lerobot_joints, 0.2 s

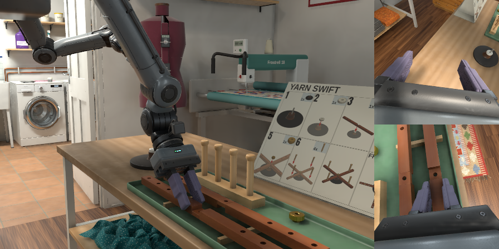R joints 0 75 -56 87 -32 -56 -2, 215 -671 38, 0 -68 -74, -100 0 0, 26. L joints 25 34 -27 103 -58 -16 -140, 538 83 286, 40 -72 -56, -90 -43 -9, 94. Torso joints 597. Base. Camera -206 -1304 331, 54 83 -17, 84 -54 0
{"right_j1.pos": -0.2, "right_j2.pos": 74.8, "right_j3.pos": -56.1, "right_j4.pos": 87.3, "right_j5.pos": -31.6, "right_j6.pos": -55.6, "right_j7.pos": -2.3, "right_grip.pos": 27, "left_j1.pos": 24.6, "left_j2.pos": 34.5, "left_j3.pos": -26.8, "left_j4.pos": 102.9, "left_j5.pos": -57.8, "left_j6.pos": -15.6, "left_j7.pos": -140.0, "left_grip.pos": 100, "t1.pos": 596.5, "forward.pos": 0.0, "left.pos": 0.0, "turn_left.pos": 0.0}

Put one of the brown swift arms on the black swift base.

{"right_j1.pos": -0.2, "right_j2.pos": 74.8, "right_j3.pos": -56.2, "right_j4.pos": 87.3, "right_j5.pos": -31.6, "right_j6.pos": -55.5, "right_j7.pos": -2.3, "right_grip.pos": 0, "left_j1.pos": 24.6, "left_j2.pos": 34.5, "left_j3.pos": -26.8, "left_j4.pos": 102.9, "left_j5.pos": -57.8, "left_j6.pos": -15.6, "left_j7.pos": -140.0, "left_grip.pos": 100, "t1.pos": 596.5, "forward.pos": -0.1, "left.pos": -0.1, "turn_left.pos": 0.0}
